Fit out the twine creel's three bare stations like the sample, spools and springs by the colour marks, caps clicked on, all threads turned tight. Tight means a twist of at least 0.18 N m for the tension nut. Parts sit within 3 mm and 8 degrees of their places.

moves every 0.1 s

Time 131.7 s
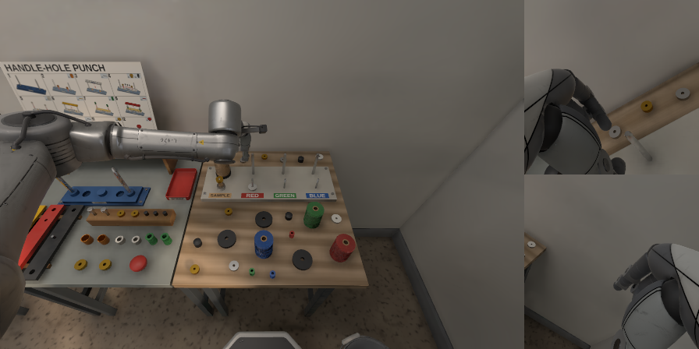C548 R628553327500600500499500600071t509490633i517608636m506547580r489544572e655558238 L487630389511599499498499400021t516475622i517423624m507453580r489457571e400568325 E500548

L491517526500520499500
L491521525501520499500e500501500
L492526525501519499500
L492528525501519499500
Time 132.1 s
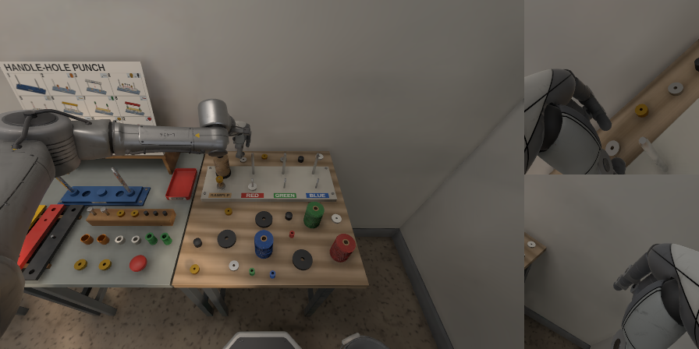C548 R628553326500600500499500600071t509490633i517608636m506547580r489544572e656558238 L484639400511599495470499405021t516475622i517423624m507453580r489457571e400568325 E500548

L492532525500520499500
L491535525501520500500
L492537524501519500500
L492536523501517500500
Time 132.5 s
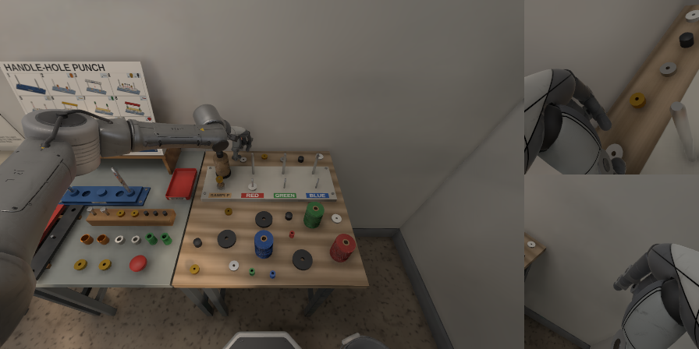C548 R628553326500600500499500600071t509490633i517608636m506547580r489544572e656558238 L481653410509599492444498417021t516475622i517423624m507453580r489457571e409570328 E500548

L494530518501513499500
L496524511501509500500
L497514504501505500500
hold
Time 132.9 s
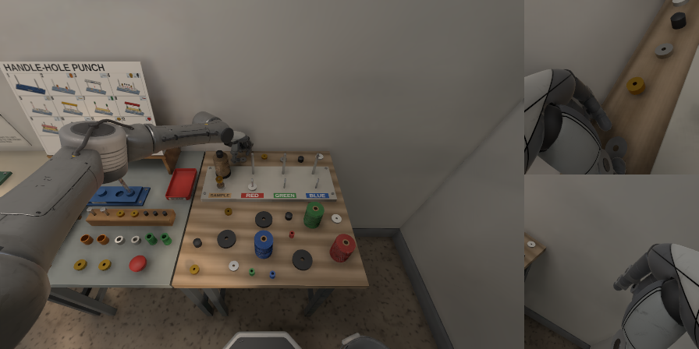C548 R628553326500600500499500600071t509490633i517608636m506547580r489544572e655558238 L480662414509599491435499424021t516475622i517423624m507453580r489457571e418577330 E500548

hold
hold
L499505499502499500500
L499510499503499499500
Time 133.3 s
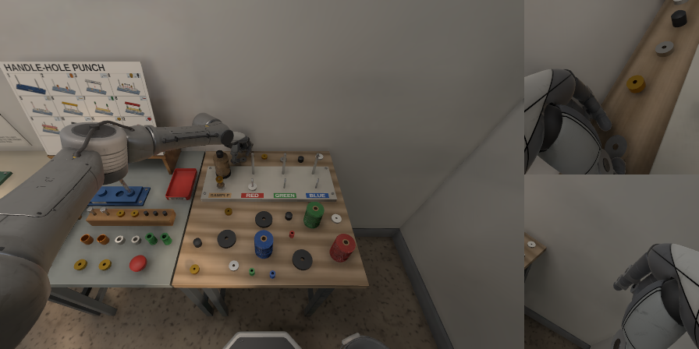C548 R628553326500600500499500600071t509490633i517608636m506547580r489544572e655558238 L480663415509599493436501423021t516475622i517423624m507453580r489457571e418577330 E500548

L499511499
L499509499
hold
Lt500500501
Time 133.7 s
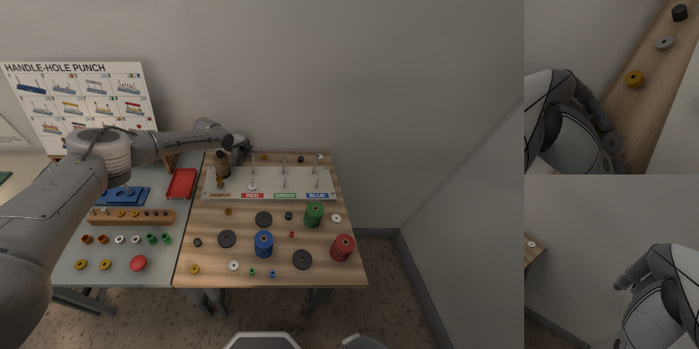C548 R628553326500600500499500600071t509490633i517608636m506547580r489544572e655558238 L480666416510599494436502423021t516475621i517424623m507453580r489457571e419580329 E500548

Lt500497501i500503501
L499504498t501494501i501507501
Lt501490501i501510501
Lt502489500i501511500
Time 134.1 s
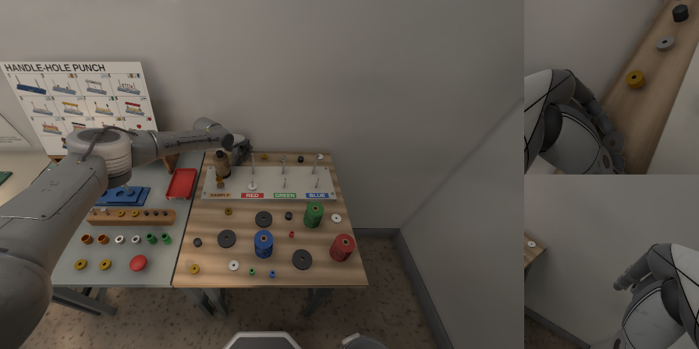C548 R628553327500600500499500600071t509490633i517608636m506547580r489544572e655558238 L480665416510599495436502423012t516470622i518429624m507453580r489457571e419580329 E500548

Lt500498500i500502499m500500499r500500499
Lt500497498i501504497m500500497r500500497
Lt500497498i501505497m500500496
Lt500495500i501506499r500500497
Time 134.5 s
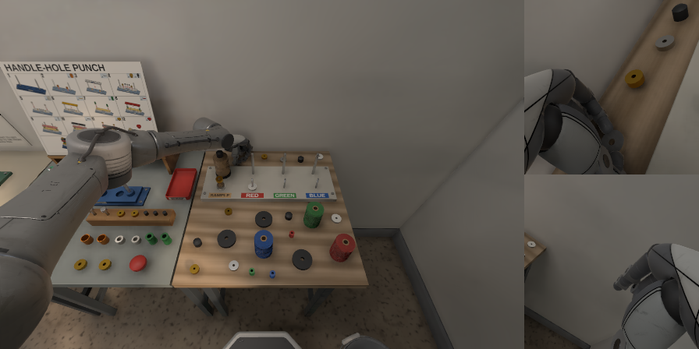C548 R628553327500600500499500600071t509490633i517608636m506547580r489544572e655558238 L480666416510599494436502423011t517469621i518430622m507453577r489457569e419580329 E500548

Lt500495500m500500497r500500497
Lt500495500m500500497r500500497
hold
Lt500496500m500500497r500499497
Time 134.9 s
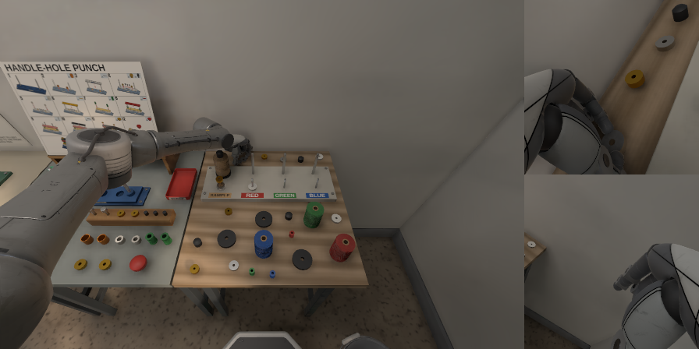C548 R628553327500600500499500600071t509490633i517608636m506547580r489544572e655558238 L480666416510599494436502423011t517469621i518430623m507453574r489457566e419580329 E500548

hold
L499500497t500496500m500500497r500499497e502497500
L499493497
L499481497t500496499m500500497r500499498
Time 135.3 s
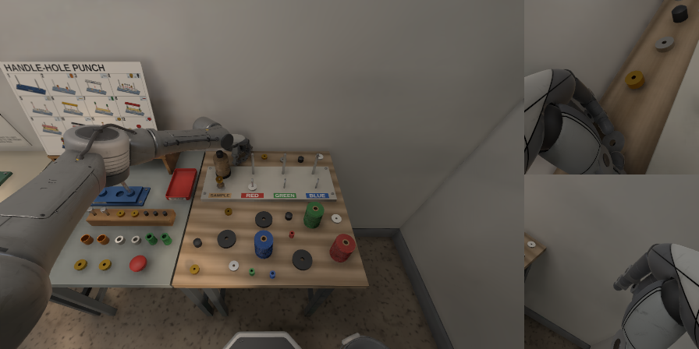C548 R628553326500600500499500600071t509490633i517608636m506547580r489544572e655558238 L480665415510599494436502423011t516469622i518430623m507453570r489456562e419579329 E500548

L499466497t500494498i501506498m500499498r500499498
L500454494500499500500t500494498m500499498
L502448489500498500500t500494499m500499499r500498499e481463502
L505448481500496500500t500494499m500499499e478461499
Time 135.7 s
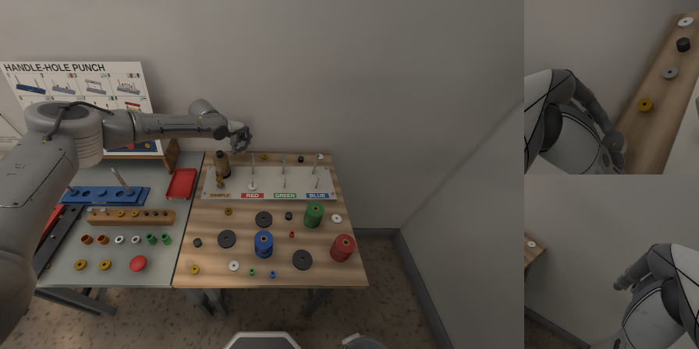C548 R628553326500600500499500600071t509490633i517608636m506547580r489544572e655558238 L481646413510599495438502422012t517469622i518430623m507452568r489454560e411567330 E500548

L507451472499495500500e475464494
L509459462499494499500
L510467455499492499500
L511480451498491500500
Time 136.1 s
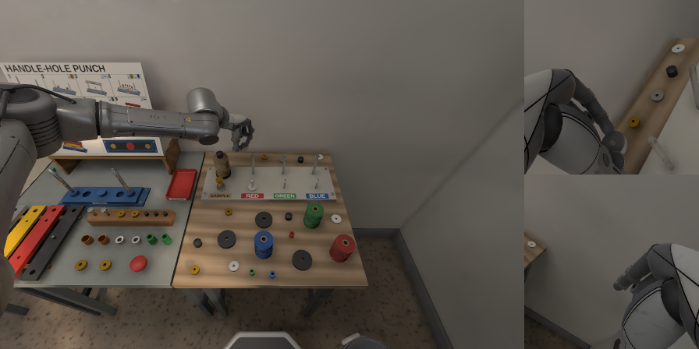C548 R628554326500600500499500600071t509490633i517608636m506547580r489544572e655559238 L484632400510599496445502417012t517469622i518430623m507451568r489453560e399557326 E500548

L513490452498492500500
L512504455498493500500
L510516461499493500500
L507527469499494500500e500526497
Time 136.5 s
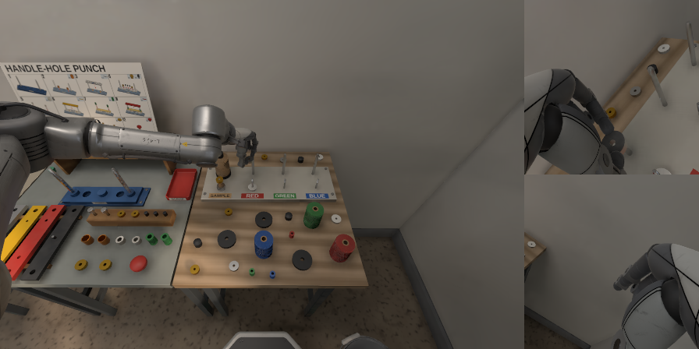C548 R628554327500600500499500600071t509490633i517608636m506547580r489544572e655559238 L489632382511599496455501411012t517469622i518430623m507451568r489453560e393562323 E500548

L505534478499496500500
L503533486
L501526492
L499516497
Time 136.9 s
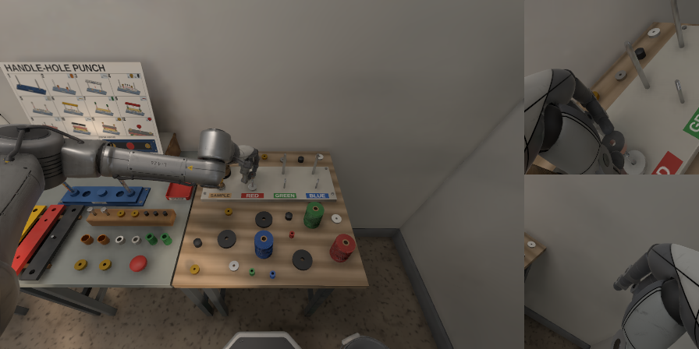C548 R628553327500600500499500600071t509490633i517608636m506547580r489544572e655558238 L491646376511599495458500409012t517469622i518430623m507451568r489453560e394572321 E500548

hold
L500501499500500500500
hold
hold
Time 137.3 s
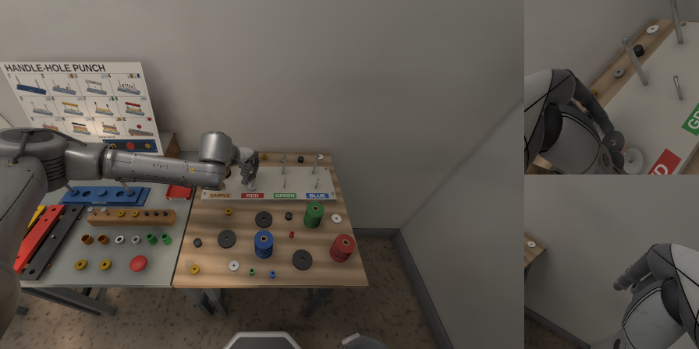C548 R628553326500600500499500600071t509490633i517608636m506547580r489544572e655558238 L491647376511599495458500409012t517469622i518430623m507451568r489453560e395574321 E500548

L499500499
L499502498
L500504498
L500505499
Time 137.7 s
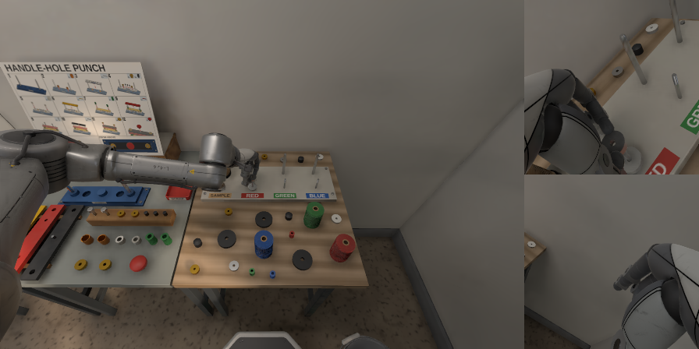C548 R628553327500600500499500600071t509490633i517608636m506547580r489544572e656558238 L491648375511599495458500409012t517469622i518430623m507451568r489453560e395575321 E500548

L499506499
L498508499
L499510499
L499512499
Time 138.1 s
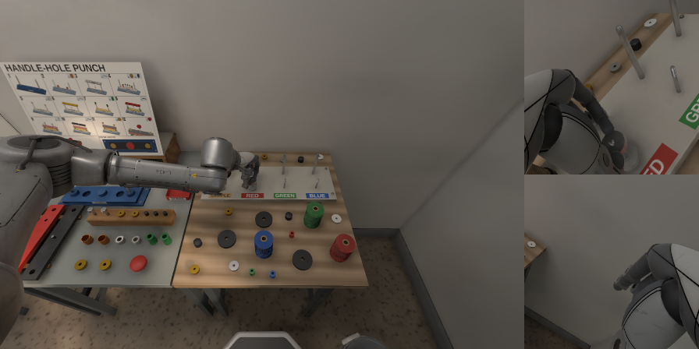C548 R628553327500600500499500600071t509490633i517608636m506547580r489544572e655558238 L491652375511599495458500409012t517469622i518430623m507451568r489453560e395578320 E500548

L499515499
L499517499e505511499
L499514499e505508500
L499508499
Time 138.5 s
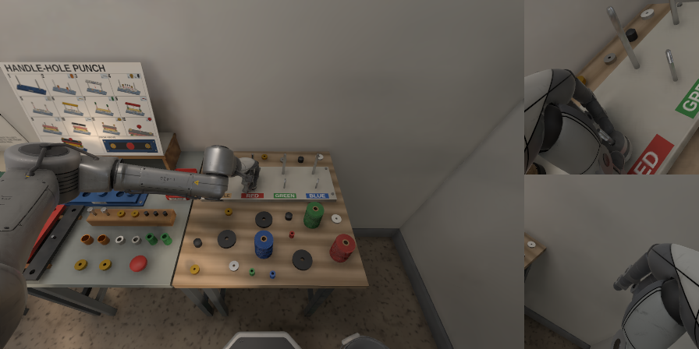C548 R628554327500600500499500600071t509490633i517608636m506547580r489544572e655558238 L491658375510599495458500409012t517469622i518430623m507451568r489453560e397582320 E500548

L499503499
Lt500496499i500505499
Lt500499500i500502500
Lt500501500i500499500
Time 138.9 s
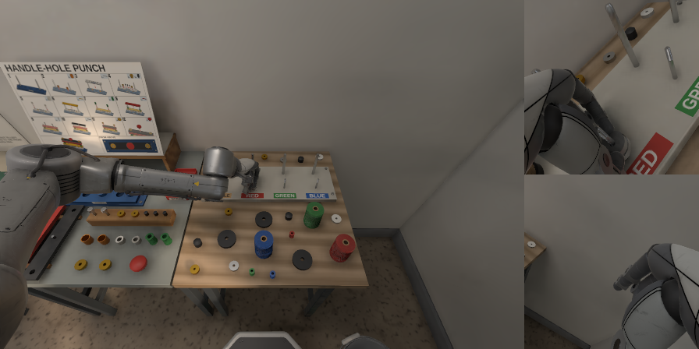C548 R628554327500600500499500600071t509490633i517608636m506547580r489544572e655558238 L491659375511599495458500409013t516469623i518430624m507451568r489453560e397582320 E500548

hold
Lt500501500
Lt500501500i500499500
Lt500503500i500497500
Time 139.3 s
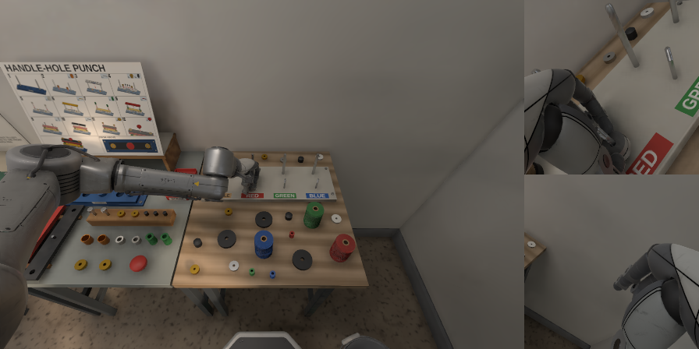C548 R628554327500600500499500600071t509490633i517608636m506547580r489544572e655558238 L491659375511599495458500409015t516471623i518428624m507451568r489453560e397582320 E500548

Lt499504500i499495500m500501504r500501503
Lm500502507r500503507
Lm500502508r500503507
L499498499m500500507r500502507
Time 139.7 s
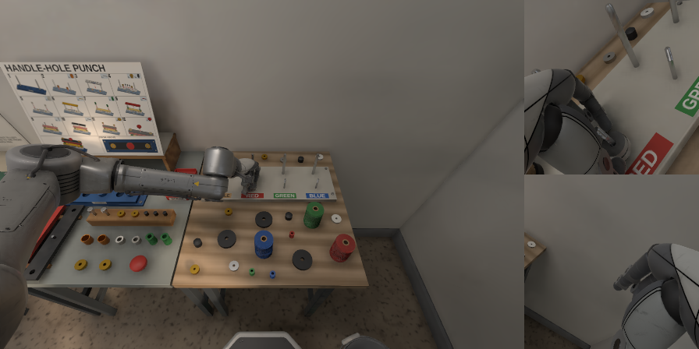C548 R628554327500600500499500600071t509490633i517608636m506547580r489544572e655558238 L491659375511599495458500409020t516474623i517424624m507453575r489456567e397582320 E500548

L499491499m500500505
L499483499t500498500i500502500m500500504r500500503
L500477498t501495500i501505500
L501476497t500497499i500503499m500500501
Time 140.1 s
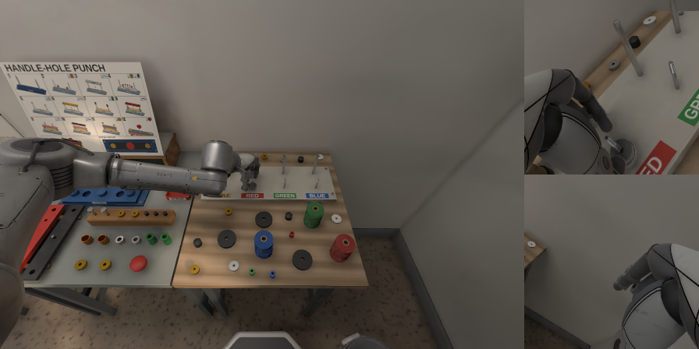C548 R628554326500600500499500600071t509490633i517608636m506547580r489544572e655558238 L491652375511599495458500409015t516472623i518427624m507453580r489456571e396579320 E500548

L505481492500499500500t500499500i500501500
L510488484500497500500t500499500i500501500
L517494475500496500500t500496499i500504499m500500499r500500499e508505503
L522497467500495500500t500499500i500502500m500499500r500500501e513511504
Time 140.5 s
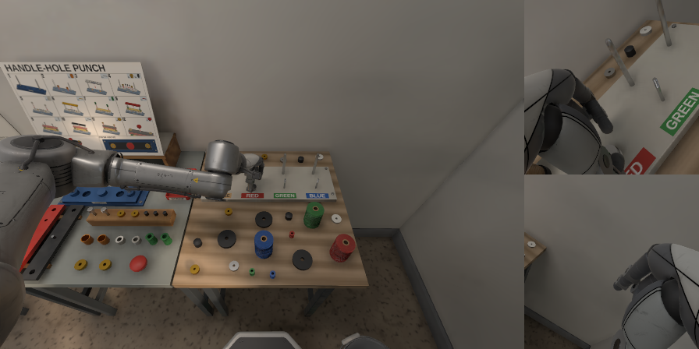C548 R628553327500600500499500600071t509490633i517608636m506547580r489544572e656558238 L496648368511599496462500408012t516469622i518429623m507453579r489456571e396578321 E500548

L526499461500494499500e518516504
L528501458499493499500m500500501r500500501
L529503457499493500500
L529505457500493500500
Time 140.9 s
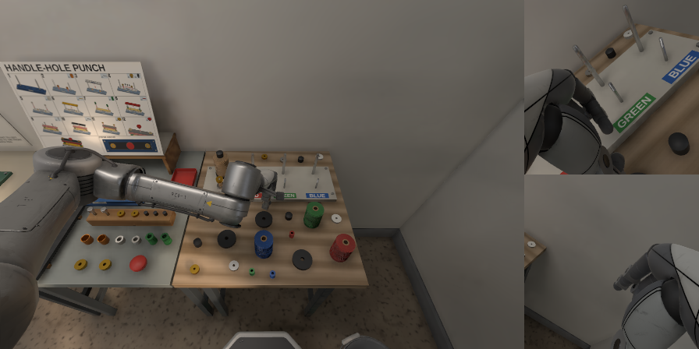C548 R628553327500600500499500600071t509490633i517608636m506547580r489544572e655558238 L507648354512599496470500405013t516470622i518429624m507453580r489456572e404586322 E500548

L529508457500493500500e532527501
L528511458500494500500e534527500
L525514462500495500500e533526497
L522516467500495499500e530525495
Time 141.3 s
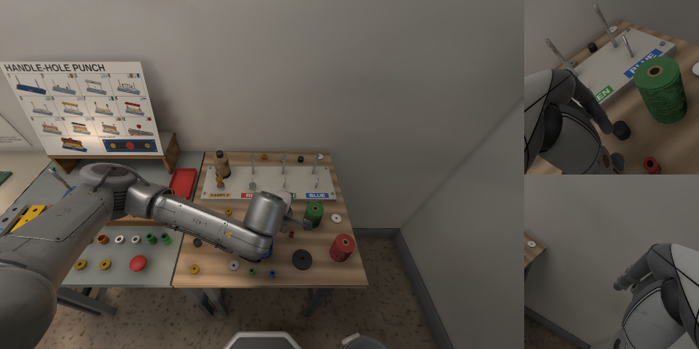C548 R628553327500600500499500600071t509490633i517608636m506547580r489544572e655558238 L519653336513599498480501402013t516470622i518429624m507453580r489456572e417597322 E500548

L515516477499496500500e522520494
L509516486499498500500e514516494
L503510493
L500504497
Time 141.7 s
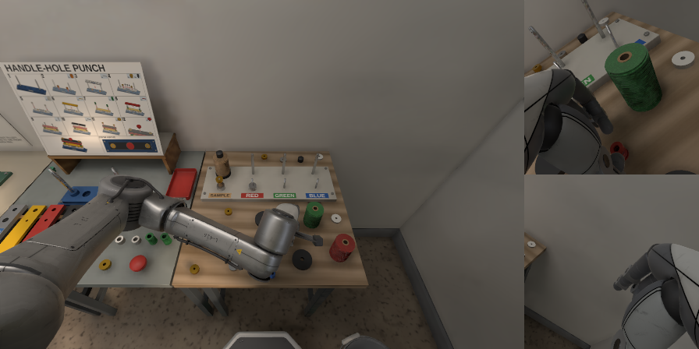C548 R628553327500600500499500600071t509490633i517608636m506547580r489544572e655558238 L523659330514599497483500401013t516470622i518429624m507453580r489456572e423604319 E500548

hold
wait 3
L499500500
hold
hold
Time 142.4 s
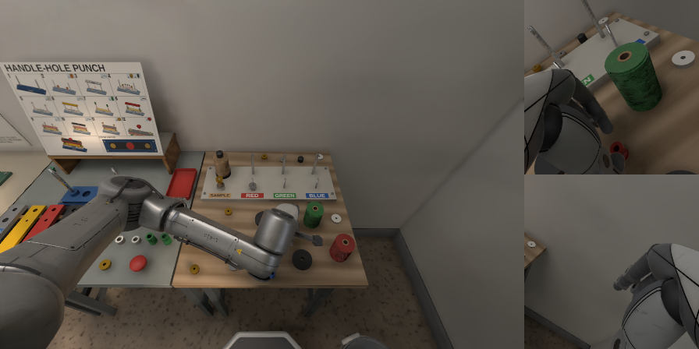C548 R628553327500600500499500600071t509490633i517608636m506547580r489544572e655558238 L523659331514599497483500402013t516470622i518429624m507453580r489456572e423604319 E500548

hold
L499503499
L499507498501500500500
L499509498
L499509499
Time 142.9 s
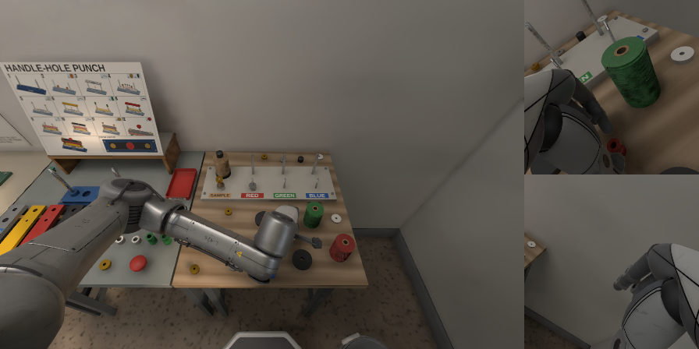C548 R628553327500600500499500600071t509490633i517608636m506547580r489544572e655558238 L523661330513599498483500402013t516470622i518429624m507453580r489456572e423606318 E500548

L499508499
L499506499
hold
hold
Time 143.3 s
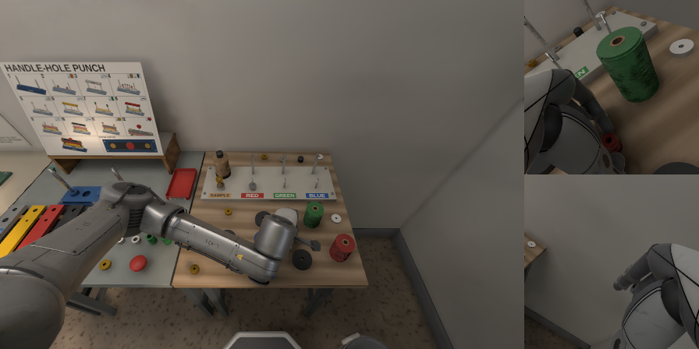C548 R628553327500600500499500600071t509490633i517608636m506547580r489544572e655558238 L523664330513599498483500402013t516470622i518429624m507453580r489456572e423607317 E500548

hold
Lt501496500i501504500
L499500499t501495500i501505500
Lt501495500i501505500
Lt500498500i500502500
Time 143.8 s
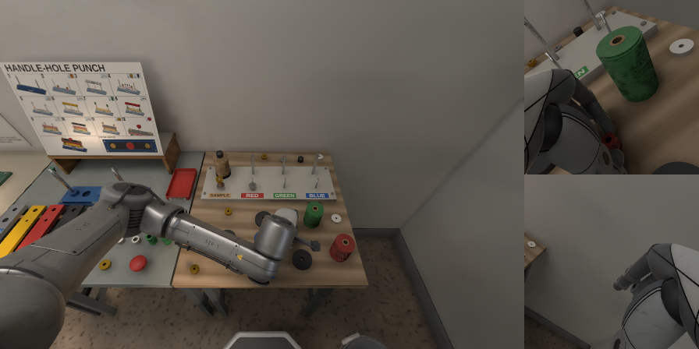C548 R628553327500600500499500600071t509490633i517608636m506547580r489544572e655558238 L523665330514599498483500402006t517466622i519433624m507453580r489456572e423607317 E500548

Lt500497499i500503499m500500499r500500499
Lt500499500i500502500m500499500
Lt500498499i500502499
Lt500496499i500504498m500500498r500500498
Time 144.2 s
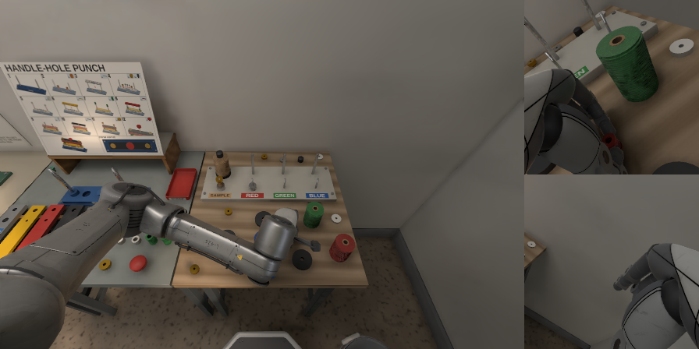C548 R628553327500600500499500600071t509490633i517608636m506547580r489544572e655558238 L523665330514599498483500402005t517465622i519435624m507453580r489456571e423607317 E500548

Lt500495499m500500496r500500497
Li501504499r500500497
Lt500496499m500500497r500500497
Lt500496499i501504499m500500497r500500497
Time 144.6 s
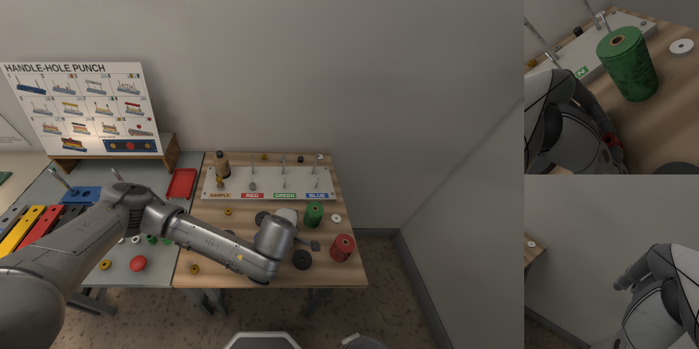C548 R628553327500600500499500600071t509490633i517608636m506547580r489544572e655558238 L523665330514599498483500402003t517463622i519435623m507453576r489456568e423607317 E500548

Li500505498m500500497r500500497
Lm500500497r500499497
Lt500495499m500500497r500499497
L499496499
